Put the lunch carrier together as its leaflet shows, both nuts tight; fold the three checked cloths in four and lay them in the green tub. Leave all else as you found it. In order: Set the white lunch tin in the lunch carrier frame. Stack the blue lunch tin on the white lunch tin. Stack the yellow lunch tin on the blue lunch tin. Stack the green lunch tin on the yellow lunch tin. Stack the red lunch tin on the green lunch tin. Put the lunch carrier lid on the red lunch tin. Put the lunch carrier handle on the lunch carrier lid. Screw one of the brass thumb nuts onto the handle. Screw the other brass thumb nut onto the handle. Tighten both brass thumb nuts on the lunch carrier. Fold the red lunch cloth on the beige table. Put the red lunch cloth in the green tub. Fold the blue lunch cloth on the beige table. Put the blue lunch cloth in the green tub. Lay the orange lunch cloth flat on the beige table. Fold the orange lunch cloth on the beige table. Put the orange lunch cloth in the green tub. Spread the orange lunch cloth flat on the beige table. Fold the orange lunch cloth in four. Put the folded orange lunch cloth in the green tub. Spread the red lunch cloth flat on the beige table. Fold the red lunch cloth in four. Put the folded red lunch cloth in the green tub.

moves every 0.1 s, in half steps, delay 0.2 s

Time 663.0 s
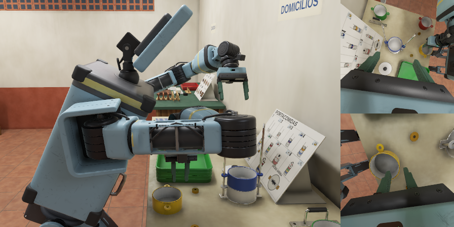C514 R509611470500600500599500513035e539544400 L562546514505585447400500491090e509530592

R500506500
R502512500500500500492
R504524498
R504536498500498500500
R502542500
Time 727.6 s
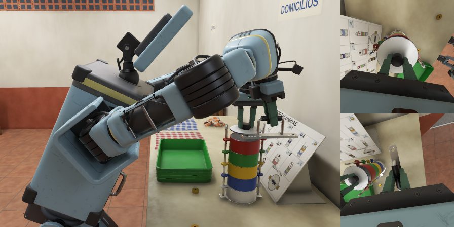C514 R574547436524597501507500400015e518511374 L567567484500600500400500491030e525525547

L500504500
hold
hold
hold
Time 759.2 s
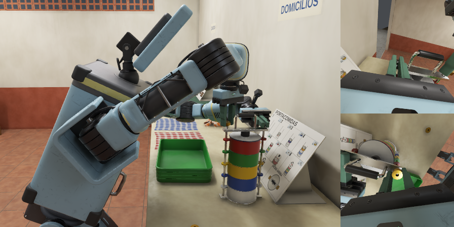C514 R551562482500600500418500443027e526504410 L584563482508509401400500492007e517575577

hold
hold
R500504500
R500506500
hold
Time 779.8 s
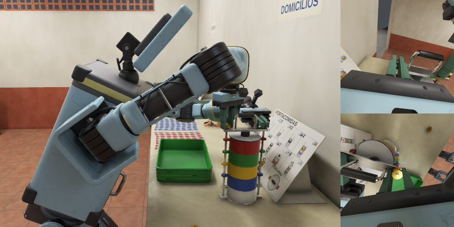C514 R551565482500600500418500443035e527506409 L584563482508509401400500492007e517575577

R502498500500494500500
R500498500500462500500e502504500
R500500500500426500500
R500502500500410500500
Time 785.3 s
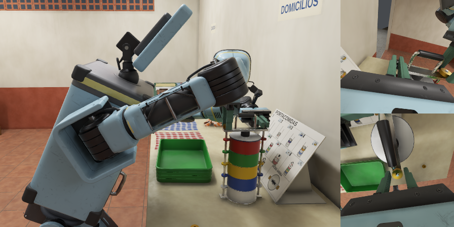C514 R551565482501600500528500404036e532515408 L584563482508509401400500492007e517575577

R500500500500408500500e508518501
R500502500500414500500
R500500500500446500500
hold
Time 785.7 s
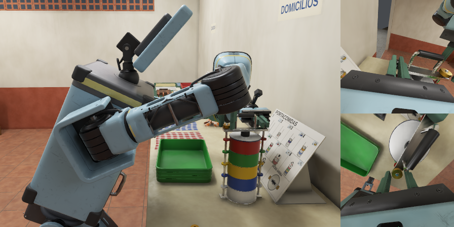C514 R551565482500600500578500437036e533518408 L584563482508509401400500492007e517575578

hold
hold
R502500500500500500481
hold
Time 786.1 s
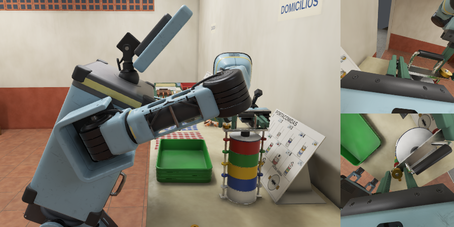C514 R551565482500600500590499457036e534520408 L584563482508509401400500492007e517575578

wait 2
R500502500
hold
R500504500500522500500
R500504500500558500500e494486498
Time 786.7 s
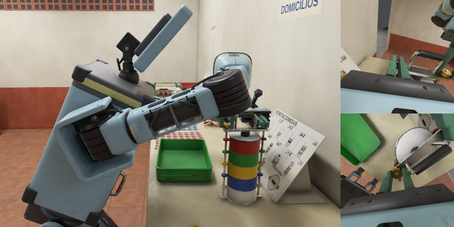C514 R551565482500600500591500458027e534520408 L584563482508509401400500492007e517575577

R502504500500584500500
R502504500500590500500
R502504500500592500500e490478501
R502504500500594500500
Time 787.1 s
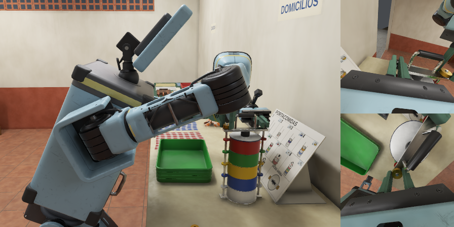C514 R551565482500600500562500422027e533517408 L584563482508509401400500492007e517575577

R502504500500594500500
R502504500500592500500e490478503
R502504500498592500500
R502504500498592500500
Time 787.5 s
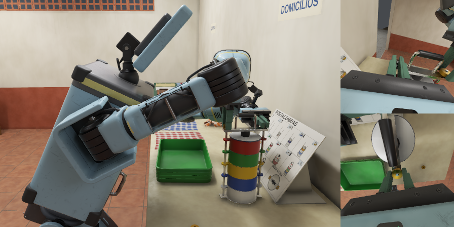C514 R551565482500600500497500400027e530512408 L584563482508509401400500492007e517575577

R502504500500592500500e488478505
R502504500500592500500
R502504500498572500500
R502504500498534500500
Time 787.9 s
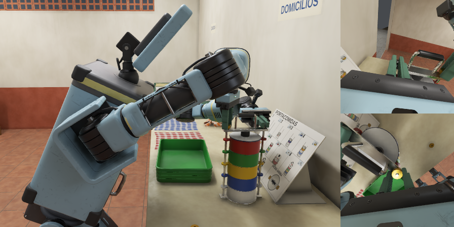C514 R551565482500600500434500425027e528507409 L584563482508509401400500492007e517575577

hold
hold
hold
R502502500500500500510
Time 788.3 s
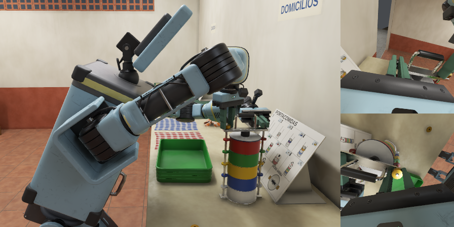C514 R551565482500600500418500443027e527506409 L584563482508509401400500492007e517575577

R502502500500500500508
hold
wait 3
R500500500500492500500
R500498500500460500500e504506498
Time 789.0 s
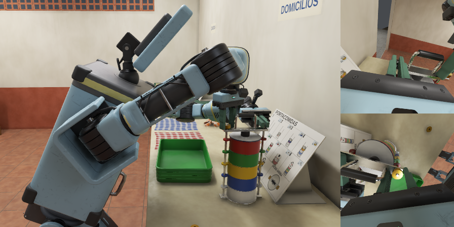C514 R551565482500600500418500443035e527506409 L584563482508509401400500492007e517575577

R500500500500426500500
R500500500500410502500
R500500500500408500500e510520495
R502500500500408500500
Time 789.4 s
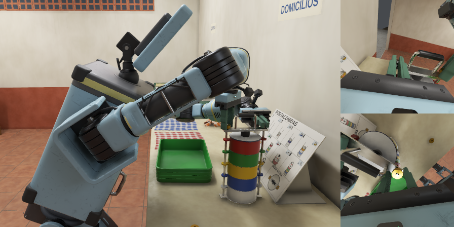C514 R551565482500600500445500417035e528508409 L584563482508509401400500492007e517575577

R500500500500408500500
R500502500500408500500e510520499
R500500500500408500500
R500500500500408500500
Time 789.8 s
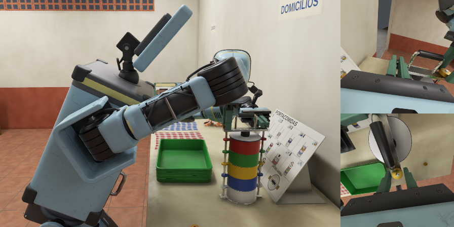C514 R551565482500600500520500402035e532514408 L584563482508509401400500492007e517575577

R500502500500408502500e508518501
R502500500500408500500
R500500500500416500500
R500500500500448500500
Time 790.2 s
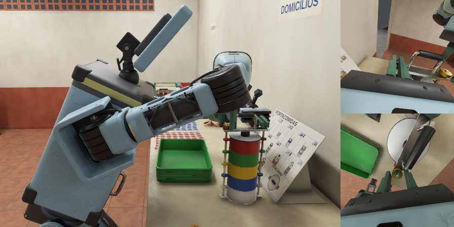C514 R551565482500600500572500431035e533517408 L584563482508509401400500492007e517575578

R500500500500480500500
hold
hold
R502502500500502500481
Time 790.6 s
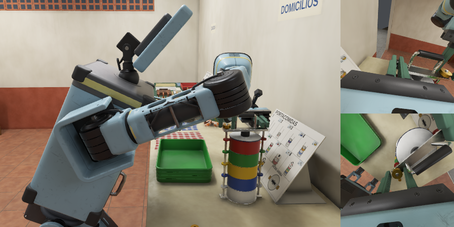C514 R551565482500600500591500458035e534520408 L584563482508509401400500492007e517575577

hold
R500500500
hold
hold
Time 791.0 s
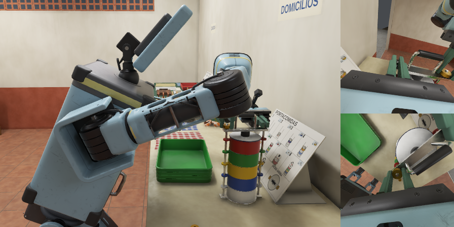C514 R551565482500600500590500457025e534520408 L584563482508509401400500492007e517575577

R500502500
R500504500500506500500
R500504500500538500500e496488502
R500504500500574500500
R500504500500590500500
R500504500500592500500e492480501
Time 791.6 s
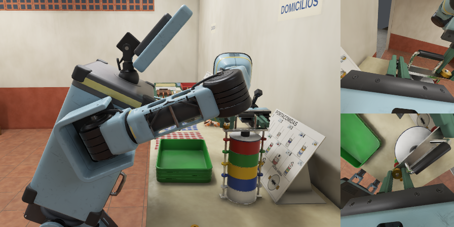C514 R551565482500600500581500441025e533518408 L584563482508509401400500492007e517575577

R500504500500594500500
R500504500500594500500
R500504500500592500500e490478503
R500504500498592500500
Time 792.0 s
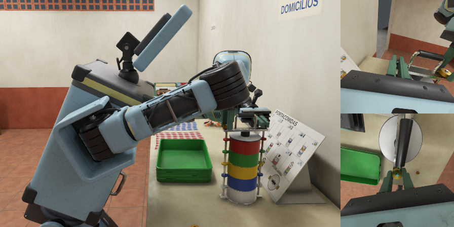C514 R551565482500600500532500405025e532515408 L584563482508509401400500492007e517575577

R500504500498592500500
R500504500498592500500e488478505
R500504500498592500500
R500504500498586500500e485476507
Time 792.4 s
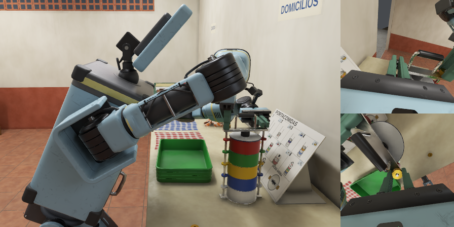C514 R551565482501600500455500411025e529509408 L584563482508509401400500492007e517575577

R500504500500554502500
hold
hold
hold
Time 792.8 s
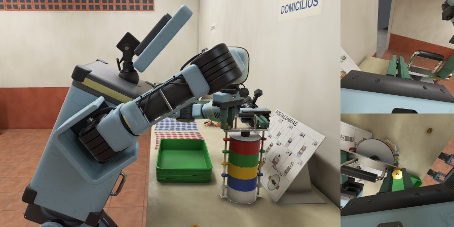C514 R551565482500600500418500443025e527506409 L584563482508509401400500492007e517575577

R500502500
R500502500500500500510
hold
hold
hold
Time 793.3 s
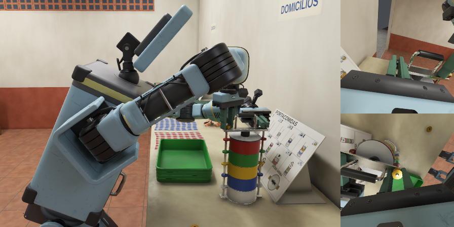C514 R551565482501600500418501443032e527506409 L584563482508509401400500492007e517575578

R502498500500492500500
R502498500500460500500
R500500500500426500500e510518495
R500502500500412502500
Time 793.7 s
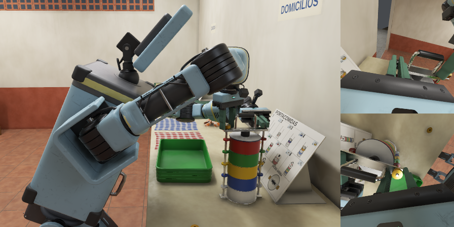C514 R551565482501600500426501433035e528507409 L584563482508509401400500492007e517575577

R500500500500408500500
R502500500500408500500e512522499
R500500500500408500500
R500500502500408500500e508518499
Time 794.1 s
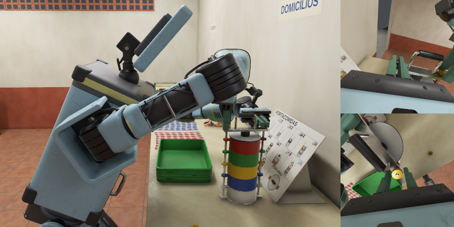C514 R551565482500600500484500401035e531512408 L584563482508509401400500492007e517575578

R500502500500408500500
R500500500500408500500
R500500500500408500500e508518499
R502500500500408500500
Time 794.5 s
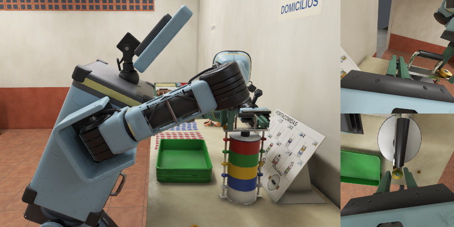C514 R551565482500600500552500414035e533517408 L584563482508509401400500492007e517575578

R500502500500414500500
R500502500500448500500
R500500500500480500500
hold
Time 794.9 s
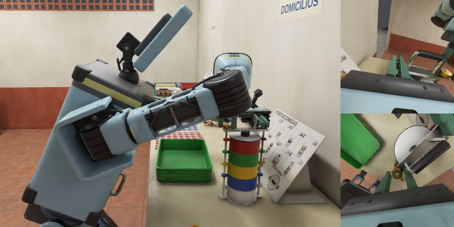C514 R551565482500600500589500454035e534520408 L584563482508509401400500492007e517575577

hold
R502500500500502500481
Re498494502
hold
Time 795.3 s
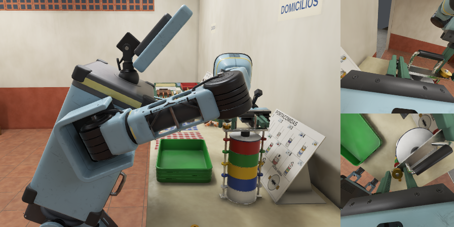C514 R551565482500600500591500458035e534521408 L584563482508509401400500492007e517575577

hold
R500502500
hold
R500504500500506500500
R500504500500538500500
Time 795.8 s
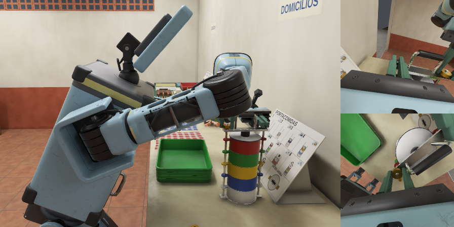C514 R551565482500600500590500457027e534520408 L584563482508509401400500492007e517575578

R500504500498574500500e494484502
R500504500498590500500
R500504500500592500500e492480501
R500504500500592500500
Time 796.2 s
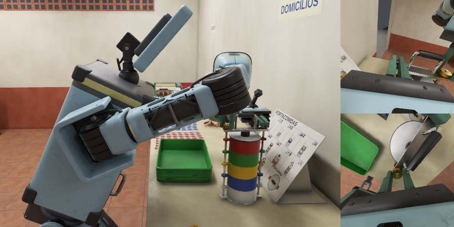C514 R551565482500600500562500422027e533518408 L584563482508509401400500492007e517575577

R500504500498592500500
R500504500498592500500e490478503
R500504500500592500500
R500504500500594500500e488476505
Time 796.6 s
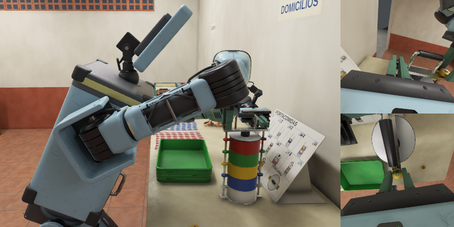C514 R551565482500600500507500400027e532515408 L584563482508509401400500492007e517575577

R500504500498594502500
R500504500498592502500
R500504500500586500500e488476505
R500504500500554500500
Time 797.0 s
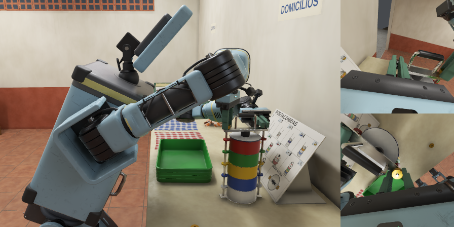C514 R551565482500600500441500419027e529510409 L584563482508509401400500492007e517575577

hold
hold
R500504500500500500500
hold
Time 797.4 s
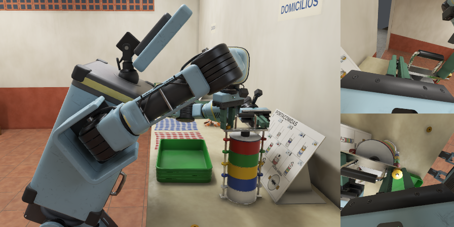C514 R551565482500600500418500443027e527506409 L584563482508509401400500492007e517575577

hold
hold
R500502500500500500510
R500502500500500500508
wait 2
R502500500500492500500
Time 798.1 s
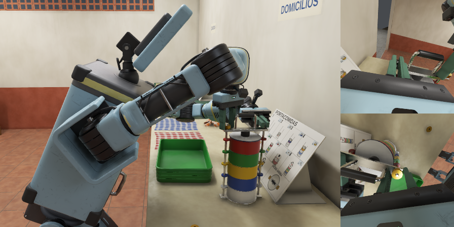C514 R551565482500600500418500443035e527506409 L584563482508509401400500492007e517575577

R502500500500460500500
R500500500500428500500
R500498500500412500500e510520497
R500500500500408500500
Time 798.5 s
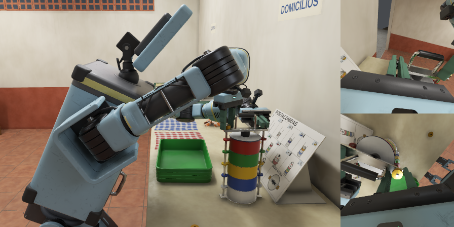C514 R551565482500600500431500428035e528508409 L584563482508509401400500492007e517575577

R502500500500408500500e510520497
R500500500500406500500
R500500502500408500500
R500502500500408502500e510520501
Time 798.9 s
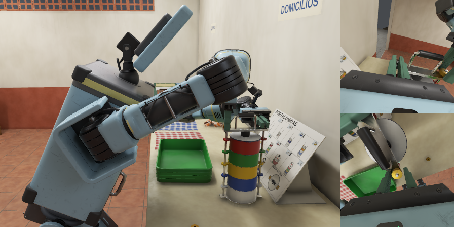C514 R551565482500600500493500400035e531512408 L584563482508509401400500492007e517575577

R502500500500408500500
R500500500500408500500
R500502500500408500500e508518503
R502500500500416500500
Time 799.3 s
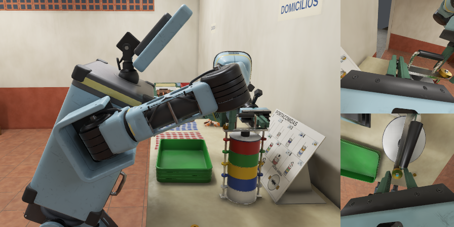C514 R551565482500600500559500419035e533517408 L584563482508509401400500492007e517575577

R500500500500446500500
hold
hold
hold
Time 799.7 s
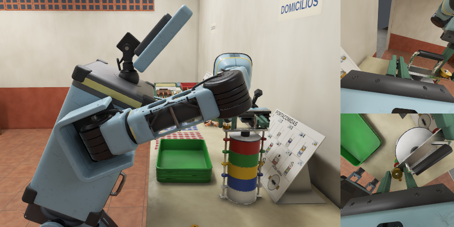C514 R551565482500600500591500458035e534521408 L584563482508509401400500492007e517575578

R502500500500500500481
hold
hold
hold
hold
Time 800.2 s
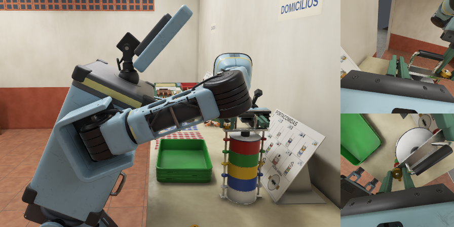C514 R551565482500600500591500458027e534521408 L584563482508509401400500492007e517575577

R500502500
R500504500500522500500
R500504500500558500500e494486498
R500504500500584500500
R500504500500592500500
R500504500500594500500e492480501
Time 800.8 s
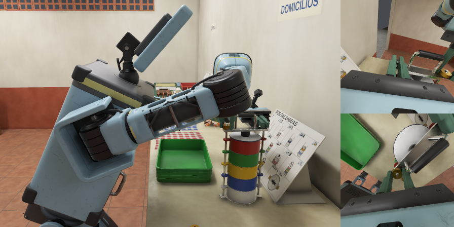C514 R551565482500600500575500434027e533518408 L584563482508509401400500492007e517575577

R500504500500594500500
R500504500500592500500
R500504500498592500500e490480503
R500504500498592500500
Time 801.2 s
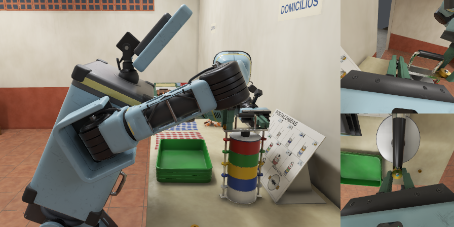C514 R551565482500600500515500401027e532514408 L584563482508509401400500492007e517575577

R500504500498592500500e488476505
R500504500498592500500
R500504500498592500500e485474507
R500504500498572500500
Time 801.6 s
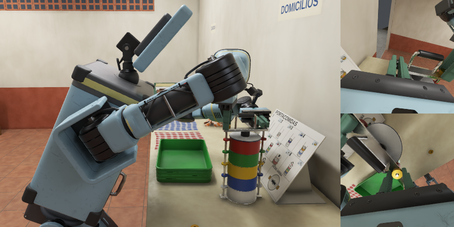C514 R551565482500600500448500415027e529509409 L584563482508509401400500492007e517575577

R500504500500534502500
R500504500500508502500
hold
hold
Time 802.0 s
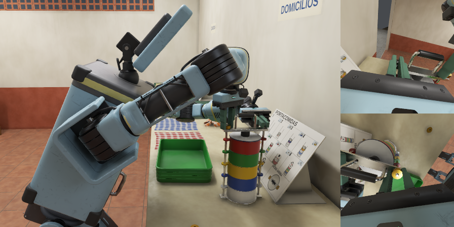C514 R551565482500600500418500443027e528507409 L584563482508509401400500492007e517575577

R500502500
R500502500498500500510
R500502500498500500508
hold
hold
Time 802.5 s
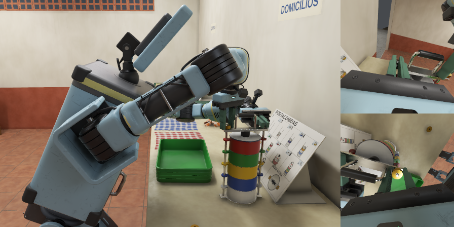C514 R551565482501600500418500443036e527507409 L584563482508509401400500492007e517575577

R502500500500492502500
R502500500500460502500
R500500500502426500500e510518495
R500498500502410500500
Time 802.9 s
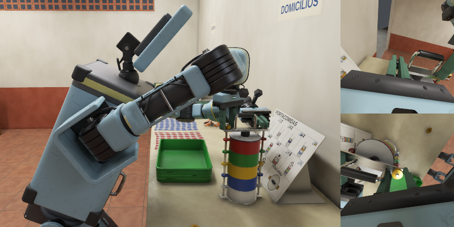C514 R551565482500600499421499438035e528507409 L584563482508509401400500492007e517575577

R500500500500408500500
R502500500500410500500e510520497
R502500500500410500500
R500500500500408500500
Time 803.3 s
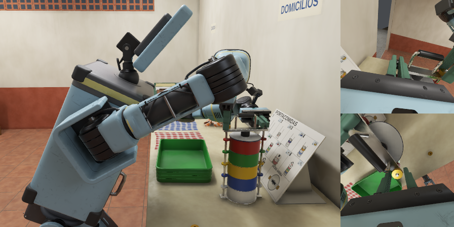C514 R551565482500600500476500403035e530512408 L584563482508509401400500492007e517575577

R500502500500408500500e508518499
R500500500500406500500
R500500500500406500500
R500502500500408500500e508518501
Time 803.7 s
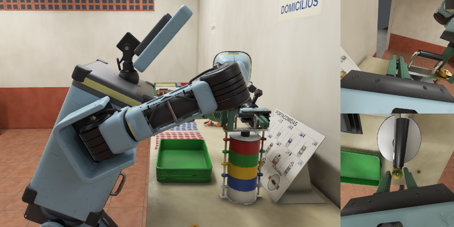C514 R551565482500600500552499414035e533517408 L584563482508509401400500492007e517575577

R502500500500416500500
R500500500500446500500
hold
hold
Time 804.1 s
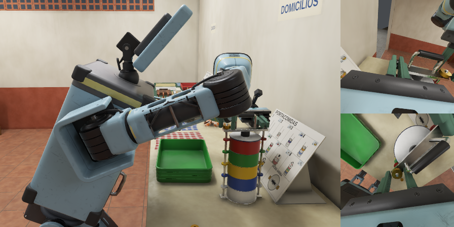C514 R551565482500600500590499456035e534521408 L584563482508509401400500492007e517575577

hold
R502500500500500502481
hold
R500500502500500500500
hold
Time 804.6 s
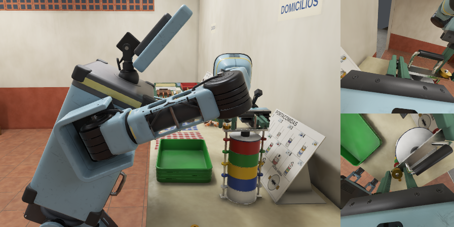C514 R551565482500600500591500458026e535521408 L584563482508509401400500492007e517575577

hold
R500502500
R500502500500522500500
R500502500500558500500e494486498
R500504500500582500500
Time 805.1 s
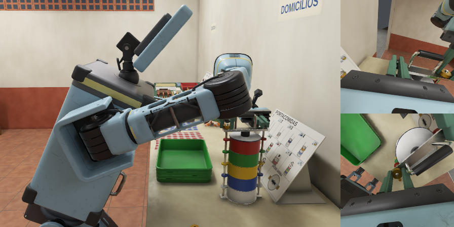C514 R551565482500600500590500456025e535521408 L584563482508509401400500492007e517575577

R500504500500592500500
R500504500500572500500e492482499
R500502500500534500500
hold
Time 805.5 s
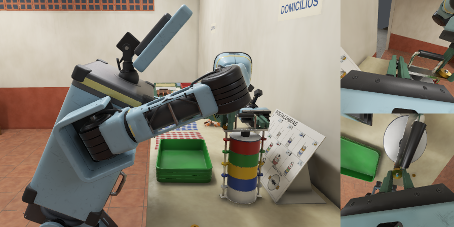C514 R551565482500600500545500411025e533517408 L584563482508509401400500492007e517575577

hold
R500502500498538500500
R500504500498576500500
R500504500498590500500
